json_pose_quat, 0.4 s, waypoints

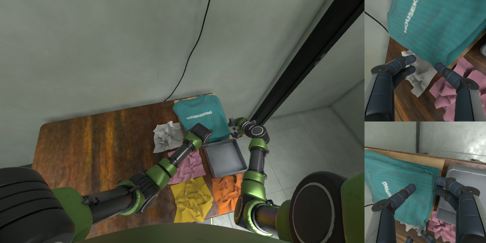R 551 -298 127, 31 13 -94, -86 -38 -33, 36, tips 0 -27 146, 12 26 146, -12 25 146. L 510 -64 122, 58 25 -77, -59 -51 -62, 36, tips 0 27 145, 12 -26 147, -12 -26 146. Base. Head 0 60. Camera 100 -2 1008, 50 0 -87, 0 -100 0
{"right": {"position": [0.551, -0.298, 0.127], "rotation": [0.142, -0.826, 0.537, -0.093], "gripper": 0.036, "thumb": [0.000, -0.027, 0.146], "index": [0.012, 0.026, 0.146], "middle": [-0.012, 0.025, 0.146]}, "left": {"position": [0.510, -0.064, 0.122], "rotation": [0.260, -0.842, 0.420, -0.218], "gripper": 0.036, "thumb": [0.000, 0.027, 0.145], "index": [0.012, -0.026, 0.147], "middle": [-0.012, -0.026, 0.146]}, "base": [0.000, 0.000, 0.000], "head": [-0.001, 1.049]}

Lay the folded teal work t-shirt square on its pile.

{"right": {"position": [0.575, -0.314, 0.172], "rotation": [0.128, -0.850, 0.505, -0.077], "gripper": 0.037, "middle": [-0.012, 0.026, 0.147]}, "left": {"position": [0.513, -0.030, 0.172], "rotation": [0.243, -0.884, 0.355, -0.184], "gripper": 0.035}, "base": [0.000, 0.000, -0.001], "head": [0.002, 1.049]}
